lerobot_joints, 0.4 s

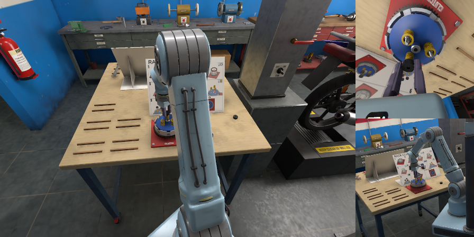R joints 25 26 -1 104 -15 58 -50, 497 -208 108, 0 0 -100, -15 99 0, 24. Torso joints 457. Head -40 42. Camera 4 130 611, 57 -48 -67, -64 -76 0
{"j1.pos": 24.5, "j2.pos": 25.6, "j3.pos": -1.2, "j4.pos": 104.1, "j5.pos": -15.0, "j6.pos": 58.5, "j7.pos": -50.2, "grip.pos": 34, "t1.pos": 456.6, "pan.pos": -40.1, "tilt.pos": 42.0}

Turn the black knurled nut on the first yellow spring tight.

{"j1.pos": 14.8, "j2.pos": 27.6, "j3.pos": -14.4, "j4.pos": 101.6, "j5.pos": -7.8, "j6.pos": 60.4, "j7.pos": -4.6, "grip.pos": 21, "t1.pos": 456.6, "pan.pos": -40.0, "tilt.pos": 42.0}
